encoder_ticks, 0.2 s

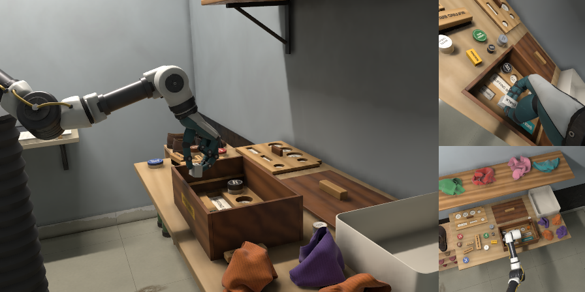R joints 34 40 69 33 -85 -8, 498 -547 135, -28 -3 -96, 95 -12 -27, 18, tips 15 31 124, 23 64 125, 7 63 125, -10 43 56, -22 41 51. Torso joints 378. Base. Camera 14 -1470 476, 50 82 -27, 85 -53 -6
2435,2501,2836,2427,1085,1955,18,15,31,124,23,64,125,7,63,125,-10,43,56,-22,41,51,378,0,0,2048

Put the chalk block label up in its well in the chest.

2451,2489,2723,2394,1167,1952,3,16,43,120,23,58,123,6,55,122,-10,43,56,-21,41,51,378,0,0,2048
